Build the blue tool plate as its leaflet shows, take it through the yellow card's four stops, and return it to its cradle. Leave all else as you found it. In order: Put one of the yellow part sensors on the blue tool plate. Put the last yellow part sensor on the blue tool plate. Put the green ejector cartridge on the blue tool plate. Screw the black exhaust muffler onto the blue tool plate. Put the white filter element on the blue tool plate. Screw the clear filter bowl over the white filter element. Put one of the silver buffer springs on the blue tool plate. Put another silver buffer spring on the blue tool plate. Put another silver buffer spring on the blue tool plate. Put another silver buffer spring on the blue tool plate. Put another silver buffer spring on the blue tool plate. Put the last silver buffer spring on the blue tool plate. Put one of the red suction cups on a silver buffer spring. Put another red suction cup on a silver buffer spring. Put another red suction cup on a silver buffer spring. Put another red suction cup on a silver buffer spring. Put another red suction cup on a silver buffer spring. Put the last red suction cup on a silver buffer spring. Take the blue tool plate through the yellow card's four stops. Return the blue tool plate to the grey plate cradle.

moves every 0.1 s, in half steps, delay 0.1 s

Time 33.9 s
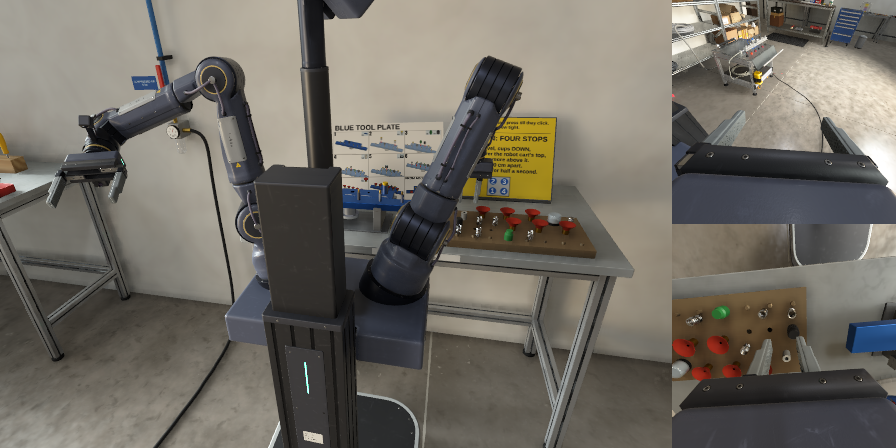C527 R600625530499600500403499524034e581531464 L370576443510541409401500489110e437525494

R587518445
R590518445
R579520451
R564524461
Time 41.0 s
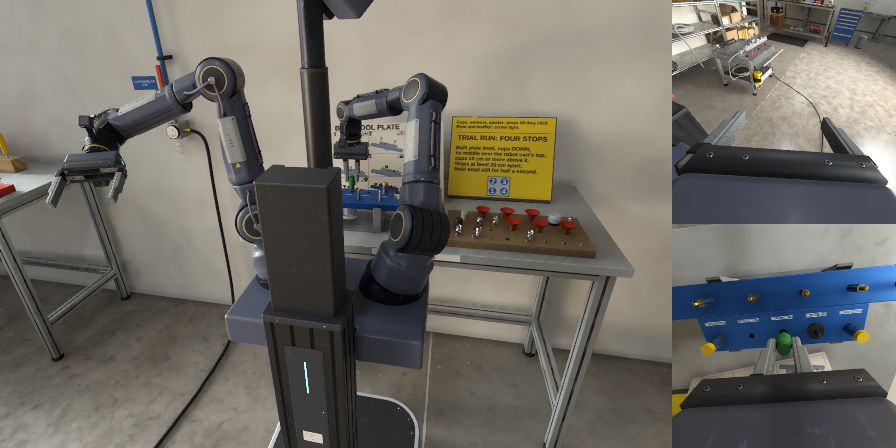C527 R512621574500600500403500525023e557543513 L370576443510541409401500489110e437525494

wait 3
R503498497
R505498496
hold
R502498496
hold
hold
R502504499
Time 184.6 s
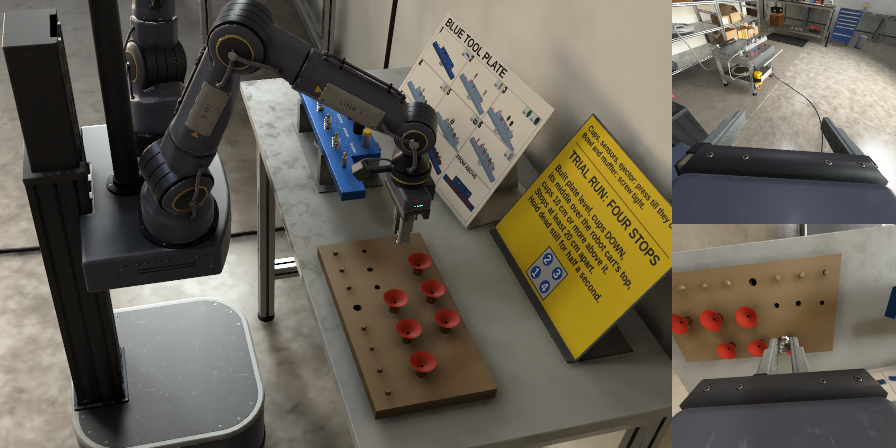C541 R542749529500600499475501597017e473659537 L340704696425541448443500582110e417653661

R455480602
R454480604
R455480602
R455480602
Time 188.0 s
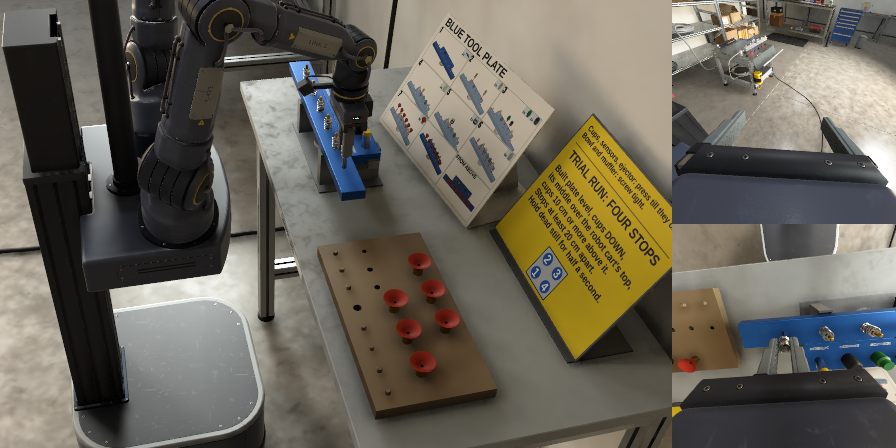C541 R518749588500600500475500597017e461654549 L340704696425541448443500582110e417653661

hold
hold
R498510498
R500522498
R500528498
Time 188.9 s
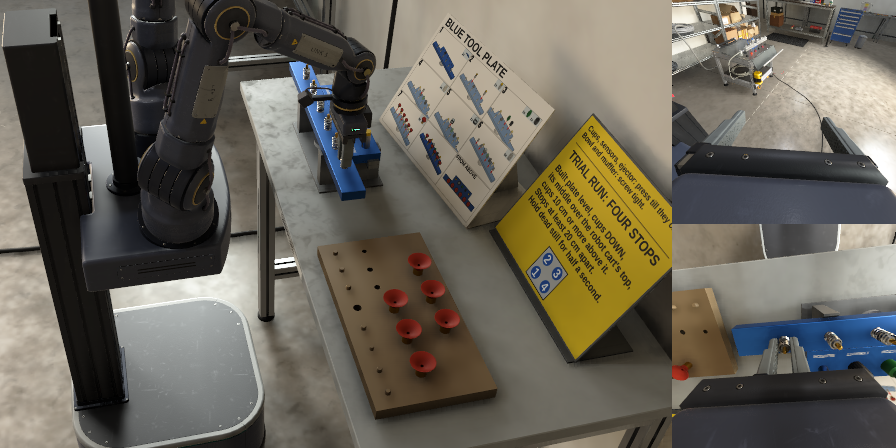C541 R518755588500600500475500597017e463655552 L340704696425541448443500582110e417653661

R500500498
hold
R500498498
R500488498
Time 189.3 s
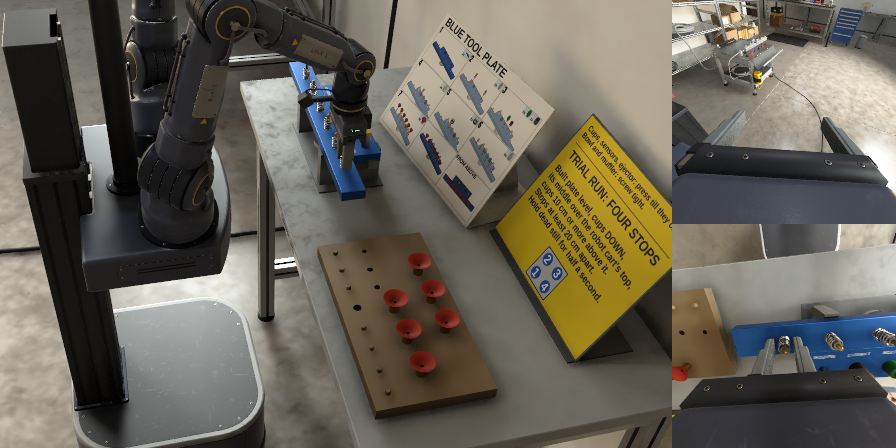C541 R518756588499600500476500597027e463655552 L340704696425541448443500582110e417653661

R500476498
R498462498
R501456496502500500529
R516462475
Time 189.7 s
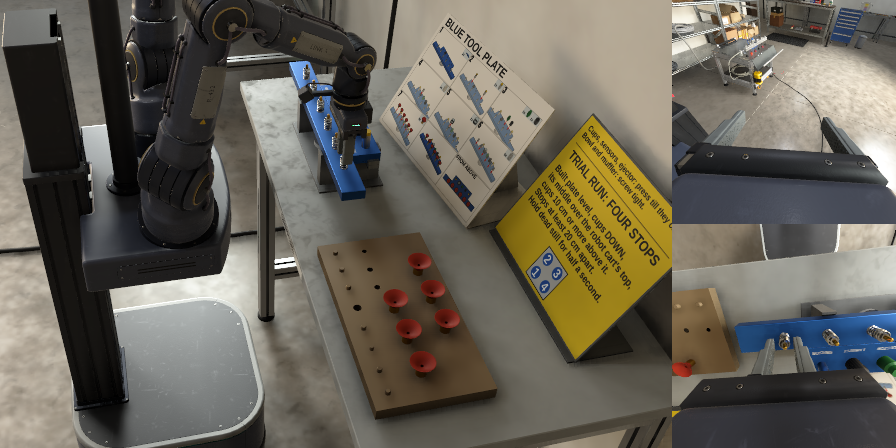C541 R518751588500600500475500597027e461655550 L340704696425541448443500582110e417653661

R531476450500500500500
R546492427
R552506415
R553516411
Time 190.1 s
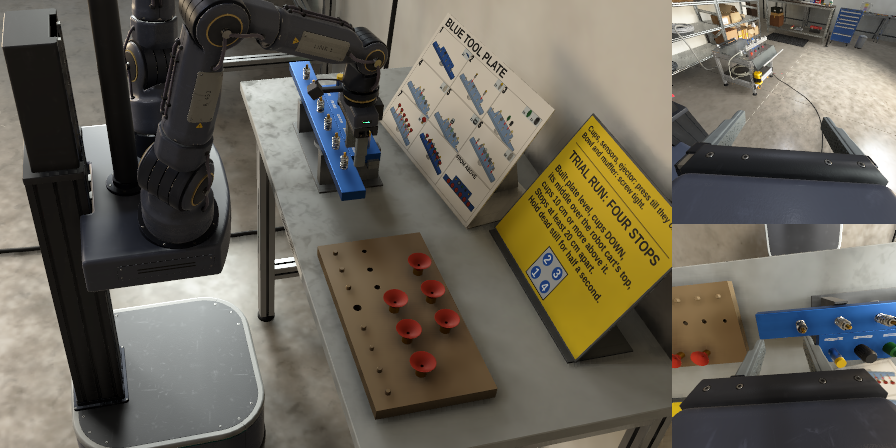C541 R524746579500600500475500597056e462655545 L339704696425541448443500582110e417653661

R555522411e529508503
R555524413
R556526415
R553526413
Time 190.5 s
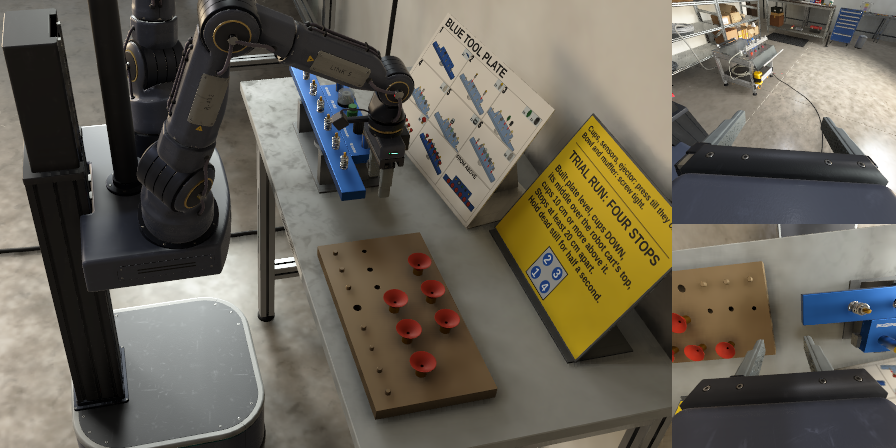C541 R536750560499600500475499597056e468657545 L340704696425541448443500582110e417653661

R553524413
R553524413
R554524415
R544526429
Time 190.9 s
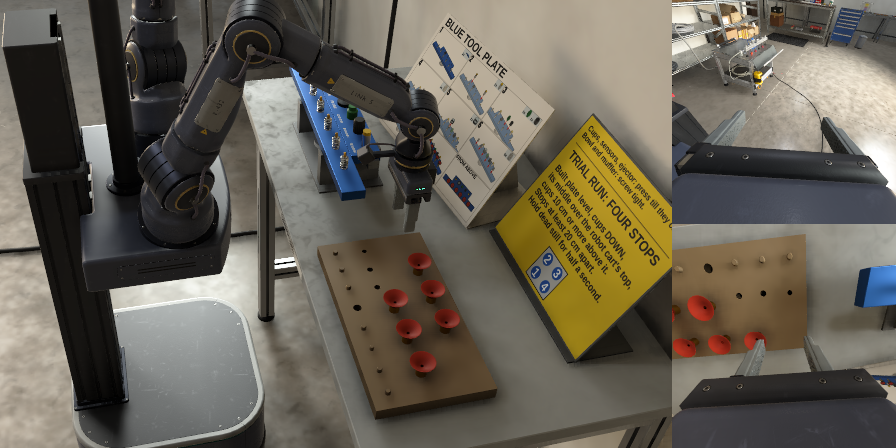C541 R547755542499600500475499597056e478661544 L340704696425541448443500582110e417653661

R530528450
R514526475
R504522491
R500516498
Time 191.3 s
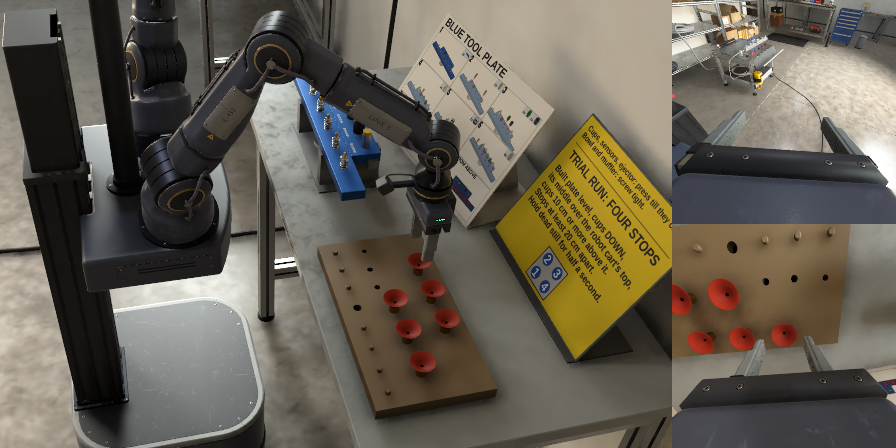C541 R555761531499600500475499597056e486666542 L340704696425541448443500582110e417653661

R498508500
R498502500
hold
hold
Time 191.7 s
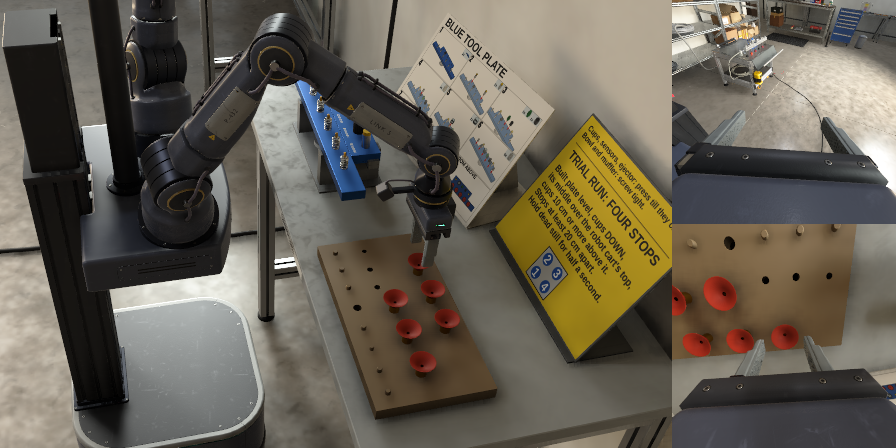C541 R555764531500600500475500597056e488667542 L340704696425541448443500582110e417653661

hold
hold
R496498501
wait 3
R498510500
R498522502
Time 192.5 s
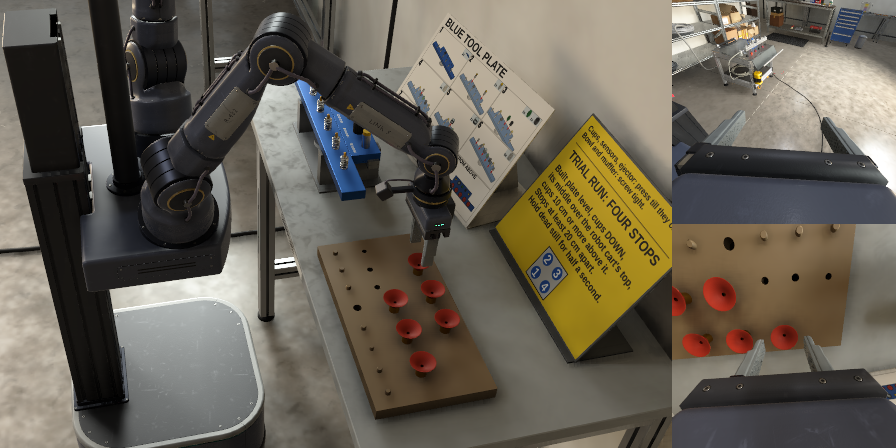C541 R554764531500600500475500597056e487667542 L340704696425541448443500582110e417653661

R498536502
R498540500
R498534498
R498524498
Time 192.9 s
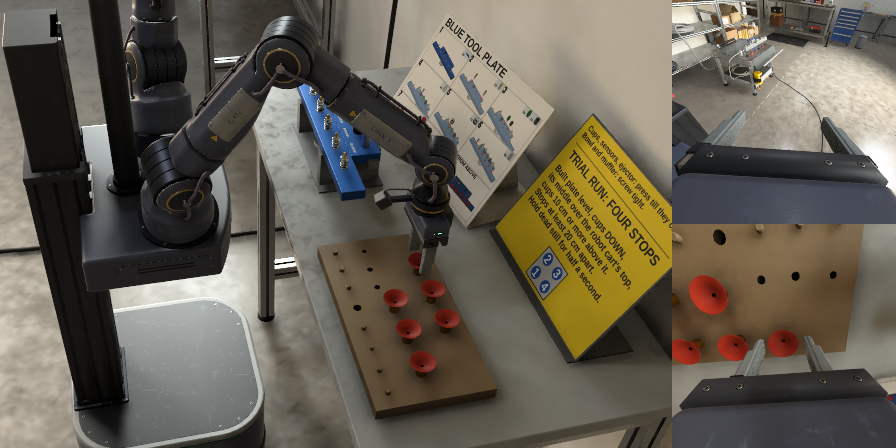C541 R554770532500600500475500597056e490669543 L340704696425541448443500582110e417653661

hold
hold
hold
R500498498500500498460
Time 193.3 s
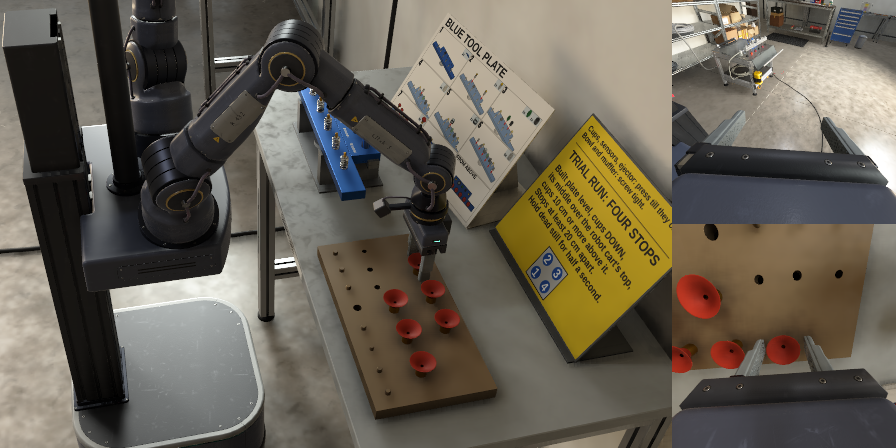C541 R554774532500600500475500597056e492670543 L340704696425541448443500582110e417653661

R500500498500500500460
R498500500500500500460
R498500500500500500460
R498500500500500500490
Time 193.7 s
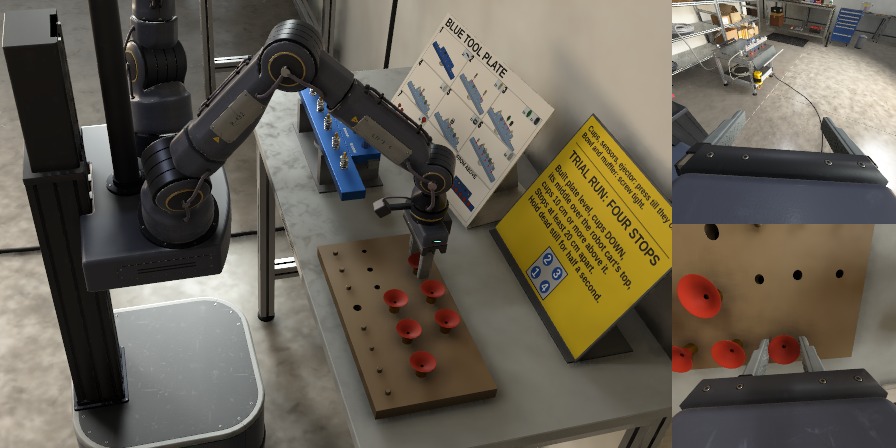C541 R554774532500600500475500597038e492670543 L340704696425541448443500582110e417653661

R498500500500500500490
R498500498500500500490
R498500498500500500490
R498500498500500500490
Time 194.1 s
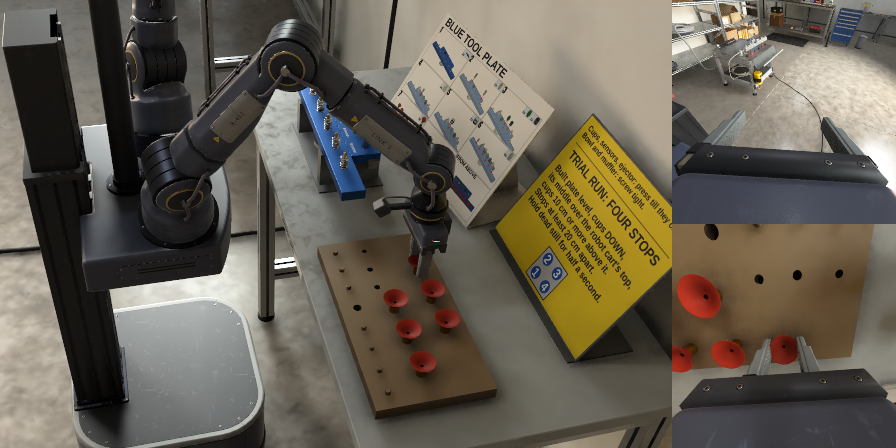C541 R554774532500600500475500597035e492670543 L340704696425541448443500582110e417653661

R498500498500500500490
R498500500500500500490
R498500500500500500490
R498500500500500500490
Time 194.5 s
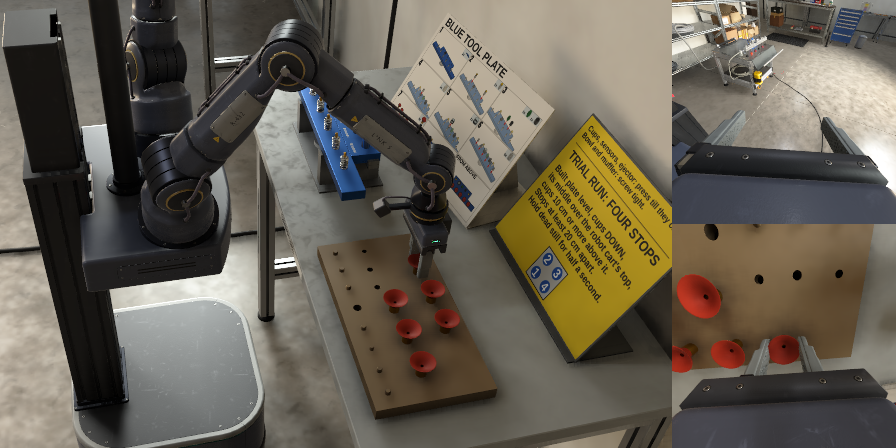C541 R554774532500600500475500597040e492670543 L340704696425541448443500582110e417653661

R498500498500500500490
hold
hold
R498486498
R498470498
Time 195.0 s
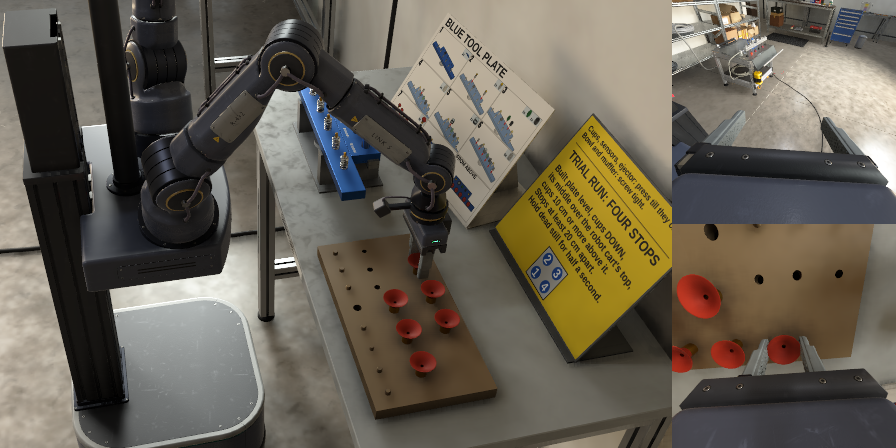C541 R554774532500600500475500597042e492670543 L340704696425541448443500582110e417653661

R500450500
R497440505
R488440523
R478446547e462474515
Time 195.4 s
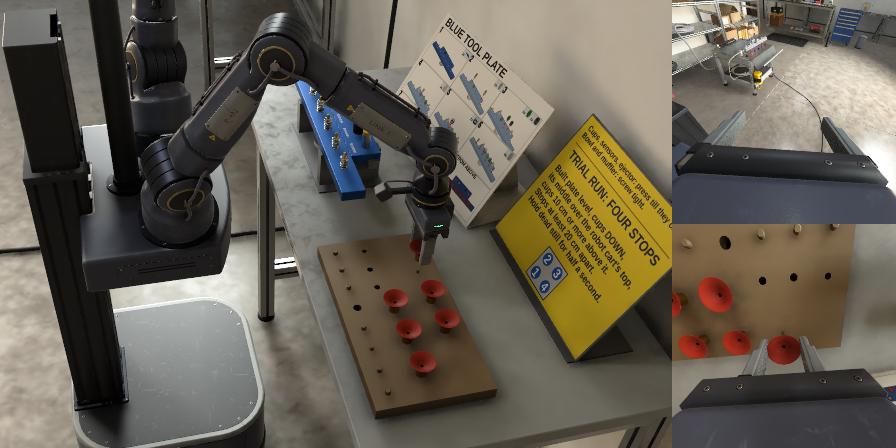C541 R554763533500600500475500597043e488667542 L340704696425541448443500582110e417653661

R469454573e457474522
R462458590e453474521
R457460597e455476518
R457462597
